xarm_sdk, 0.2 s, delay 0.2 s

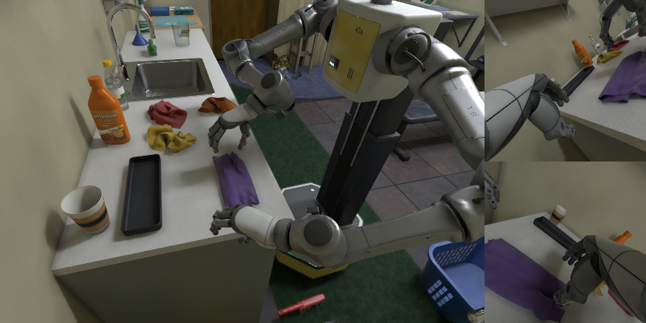R 578 137 1007, 19 1 -98, 98 3 19, 68, tips 12 9 134, 25 93 135, 6 93 136, -12 94 132. L 639 417 969, 36 -34 -87, -68 55 -49, 50, tips 13 -18 134, 25 -84 136, 7 -83 135, -11 -84 131. Base. Camera 727 755 1505, -23 -72 -66, -96 28 3
right.set_servo_cartesian([578.1, 137.0, 1006.9, 169.1, -0.1, 91.5])
right.set_gripper_position(560)
right.move_thumb(11.7, 8.8, 134.2)
right.move_index(24.9, 93.3, 135.2)
right.move_middle(6.4, 93.3, 135.5)
right.move_ring(-11.7, 94.4, 131.7)
left.set_servo_cartesian([638.7, 416.6, 968.9, -150.3, -1.6, -129.8])
left.set_gripper_position(407)
left.move_thumb(13.2, -17.9, 134.2)
left.move_index(24.5, -84.0, 135.8)
left.move_middle(6.8, -83.4, 135.5)
left.move_ring(-11.3, -83.8, 131.3)
base.move(0.0, 0.0, 0.0)

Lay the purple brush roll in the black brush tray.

right.set_servo_cartesian([581.7, 147.7, 1008.0, 166.0, 0.1, 91.5])
right.set_gripper_position(561)
right.move_thumb(11.9, 9.2, 134.2)
right.move_index(24.8, 92.9, 135.2)
right.move_middle(6.3, 92.7, 135.6)
right.move_ring(-11.6, 93.7, 131.7)
left.set_servo_cartesian([656.4, 432.3, 957.3, -142.1, -0.2, -135.9])
left.set_gripper_position(406)
left.move_thumb(13.5, -18.0, 134.2)
left.move_middle(6.8, -83.3, 135.4)
left.move_ring(-11.2, -83.9, 131.3)
